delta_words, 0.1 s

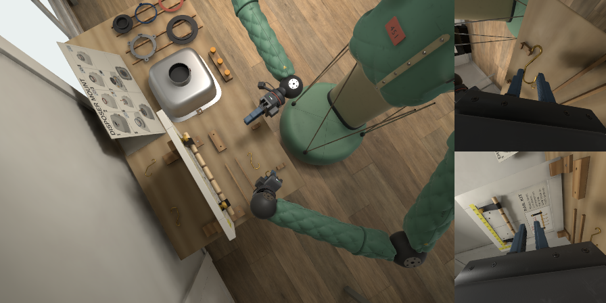R 66 1088 291, -79 5 -61, 8 100 -3, 17. L 156 1168 88, 23 82 52, -60 54 -59, 28. Base. Camera 1261, -1 99 16, 100 1 0

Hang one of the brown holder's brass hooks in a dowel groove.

R right 0 L right 1 up 10 away 1 tipaway 9 ccw 2 tipright 5 close 28 B500500500
